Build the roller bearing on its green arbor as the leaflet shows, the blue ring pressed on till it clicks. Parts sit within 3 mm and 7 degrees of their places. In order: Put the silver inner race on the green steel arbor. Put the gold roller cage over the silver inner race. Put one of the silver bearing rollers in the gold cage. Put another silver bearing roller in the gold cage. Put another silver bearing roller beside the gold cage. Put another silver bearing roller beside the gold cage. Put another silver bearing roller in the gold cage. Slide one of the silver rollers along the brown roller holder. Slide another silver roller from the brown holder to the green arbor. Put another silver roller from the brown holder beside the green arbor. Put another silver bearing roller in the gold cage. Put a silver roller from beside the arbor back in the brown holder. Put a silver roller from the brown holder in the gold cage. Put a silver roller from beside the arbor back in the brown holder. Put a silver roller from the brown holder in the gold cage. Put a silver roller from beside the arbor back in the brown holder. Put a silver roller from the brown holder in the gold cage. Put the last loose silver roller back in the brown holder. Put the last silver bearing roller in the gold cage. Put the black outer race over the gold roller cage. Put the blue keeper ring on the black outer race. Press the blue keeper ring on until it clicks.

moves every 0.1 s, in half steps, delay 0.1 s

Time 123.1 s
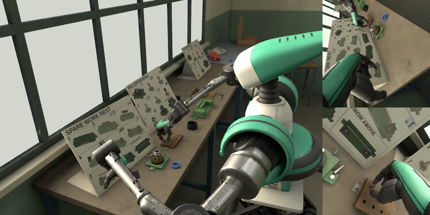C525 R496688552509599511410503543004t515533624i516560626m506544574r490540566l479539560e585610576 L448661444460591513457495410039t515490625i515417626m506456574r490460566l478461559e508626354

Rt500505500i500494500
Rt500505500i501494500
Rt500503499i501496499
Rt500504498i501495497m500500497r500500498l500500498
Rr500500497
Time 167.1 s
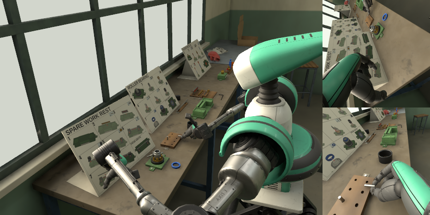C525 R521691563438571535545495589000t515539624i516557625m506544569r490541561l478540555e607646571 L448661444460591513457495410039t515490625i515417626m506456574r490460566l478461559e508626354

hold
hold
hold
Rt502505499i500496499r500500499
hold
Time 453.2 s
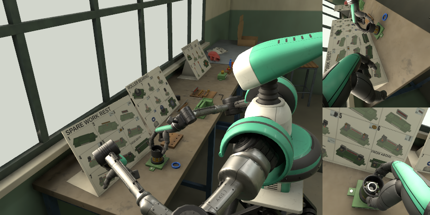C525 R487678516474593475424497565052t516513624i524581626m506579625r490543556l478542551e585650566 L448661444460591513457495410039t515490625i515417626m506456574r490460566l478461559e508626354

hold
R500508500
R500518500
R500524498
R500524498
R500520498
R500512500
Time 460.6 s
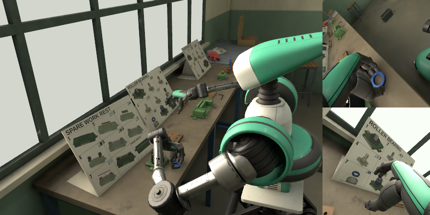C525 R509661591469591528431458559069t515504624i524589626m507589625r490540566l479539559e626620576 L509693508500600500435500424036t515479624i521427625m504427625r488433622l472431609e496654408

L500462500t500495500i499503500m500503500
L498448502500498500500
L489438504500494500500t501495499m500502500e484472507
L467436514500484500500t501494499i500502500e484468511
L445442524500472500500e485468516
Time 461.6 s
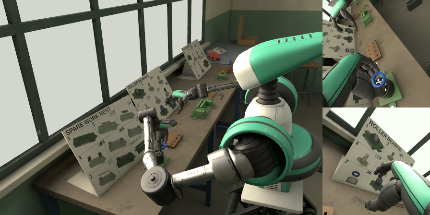C525 R509661592469591528431458559069t515504624i524589626m507589625r490540566l479539559e626620576 L493671515501600499467500406037t516479624i521427625m504427626r488433622l472431609e491643413

L489500502502446502500t500492499
L494504499502446500500
L496504499500448500500
L496504499500448500500
L498504502500448502500
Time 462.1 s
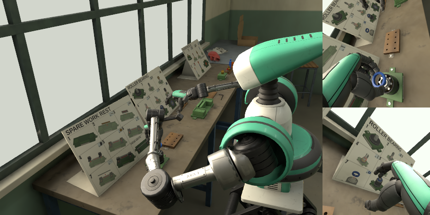C525 R509661591469591528431458559069t515504624i524589626m507589625r490540566l479539559e626620576 L489670516501600500520500402036t515479625i521427625m504428625r488433622l472432609e491644410

L498506500500448502500
L498510500500452500500
L498520500500468500500
L500524500500484500500
L500518500t500493499i500503500
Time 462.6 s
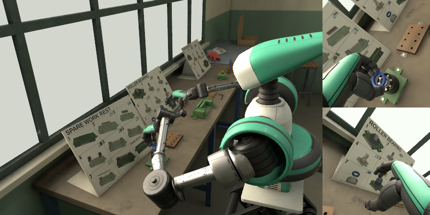C525 R509661592469591528431458559069t515504624i524589626m507589625r490540566l479539559e626620576 L488673516501600500555500416036t515479625i521427625m504428625r488433622l472432609e493647413

Lt499494499m500503499e496496497
hold
hold
Lt500494499
hold
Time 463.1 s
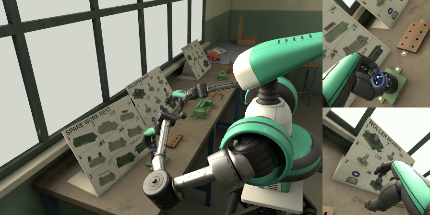C525 R509660591469591528431458559069t515504624i524589626m507589625r490540566l479539559e626620576 L488675516501600500557500418037t515479625i521427626m504428625r488433622l472432609e493647412

hold
L502498500
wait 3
L500506500
L498512500
L498516500
L500514500
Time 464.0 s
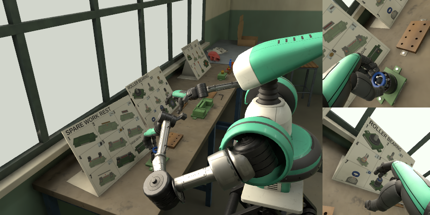C525 R509661591469591528431458559069t515504624i524589626m507589625r490540566l479539559e626620576 L488677516501600500557500418037t515479625i521427626m504428625r488433622l472432609e493647412

L500512500
L500510500
hold
L500502500
Lt502493499
Lt502492499
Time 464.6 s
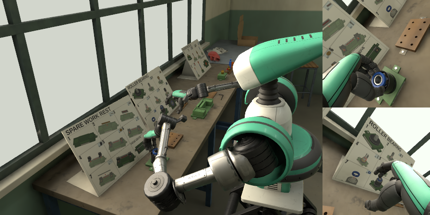C525 R509660591469591528431458559069t515504624i524589626m507589625r490540566l479539559e626620576 L488679516500600500557500418037t515479625i521428626m504428625r488433622l472432609e493648412

Lt501494499
Lt500498500i500501500m500501500
Lt499501500i500499500m500499500r500499500l500499500
Lt499501500i500498500m500498500r500498500l500498500
Lt499502500i500498500m500498500r500497500l500497500
Lt500502500i500497500m500497500r500497500l500497500
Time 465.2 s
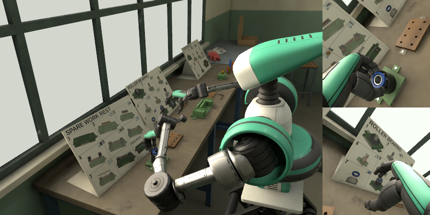C525 R509661591469591528431458559069t515504624i524589626m507589625r490540566l479539559e626620576 L488679516501600500557499418040t515481625i521426626m504426625r488431622l472430609e493648412

Lt500505500i500495500m500495500r500493500l500493500
Lt500505500i500494500m500494500r500489500l500488500
Li500496500l501491500
hold
Ll500499500
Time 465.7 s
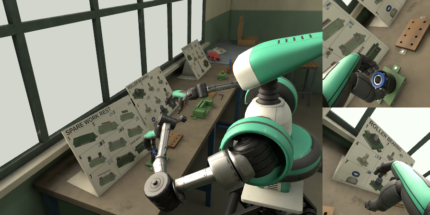C525 R509661591469591528431458559069t515504624i524589626m507589625r490540566l479539559e626620576 L488679516501600500557500418052t514487625i521420626m504419625r488419622l472417610e493648412

hold
L500498500
L500488500
L502480498
L512482488503500496500
L522490478506500491500
L527496472506500489500
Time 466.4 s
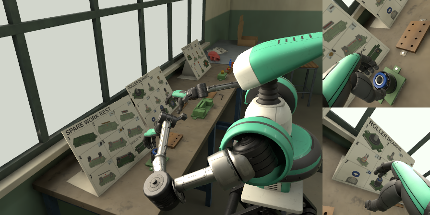C525 R509661592469591528431458559069t515504624i524589626m507589625r490540566l479539559e626620576 L489676516501600501557500418053t514487625i521420626m504419625r488419622l472417610e493648411

R500498500 L525500472506500491500
L518506481503500494500
L507510493503500496500
L502512498
L500512500
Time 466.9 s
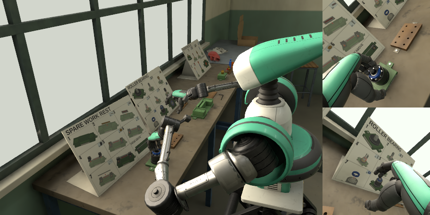C525 R509660592469591528431458559069t515504624i524589626m507589625r490540566l479539559e626620576 L494677510508600506557500418052t514487625i521420626m504419625r488420622l472417610e494650404

L500516500
L500520500
L500522498r499499500
L500524498i499499500
L500526498
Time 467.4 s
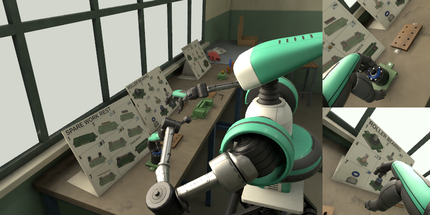C525 R509660591469591529431458559069t515504624i524589626m507589625r490540566l479539559e626620576 L495677511507599508557502418052t514487625i521420625m504419625r488420621l472417610e495651404

L500526498
Lr500498501
hold
Li500499501r500498501
hold
L498524498i501498501r501497501
L498516498
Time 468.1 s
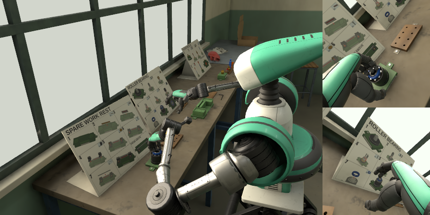C525 R510660591469591529431458559069t515504624i524589626m507589625r490540566l479539559e626620576 L495678511506599508557503418052t514487625i521420625m504419625r487420621l472417610e495651403

L498504500
L493496507492500499500r500497501
L485490514491500503500
L478490522493500505500r499500500
L473496526492500509500t501498500i500502500m500502500r500502499l500501500
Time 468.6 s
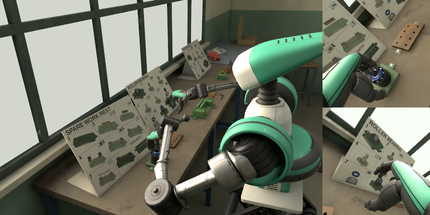C525 R509660592469591528431458559069t515504624i524589626m507589625r490540566l479539559e626620576 L492676513505600503557500418053t514487625i522419626m504419625r488417622l472417610e494649408

L478506522495500507500t501495500m500501500r500504499
L487514514497500506500t500499500m500501500r500502500
L493516505r500501500
L498514502t500501500
L500510500500500500500
